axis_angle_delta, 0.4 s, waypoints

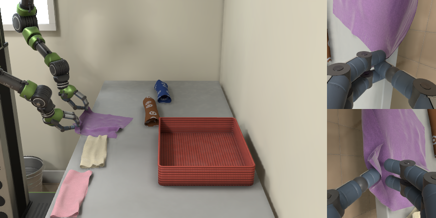R 273 -91 826, 67 49 -56, 65 -1 76, 5, tips 0 -11 144, 12 12 146, -12 11 146. L 285 115 830, 74 -10 -67, -67 1 -74, 0, tips 0 0 144, 12 -3 147, -12 0 145. Base. Camera 671 -1801 1587, 0 93 -37, 100 0 0

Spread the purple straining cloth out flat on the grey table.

right position: -0.7 -0.5 0.1; rotation: -0.50 0.54 -0.68 2.3; gripper: 2.6; thumb: 0.0 -1.2 0.1; index: 0.0 0.9 0.1; middle: 0.0 1.0 0.1
left position: 0.0 0.0 0.0; thumb: 0.0 -2.4 -1.6; index: 0.0 2.4 -1.3; middle: 0.0 1.9 -1.1
base: 0.0 0.0 0.0
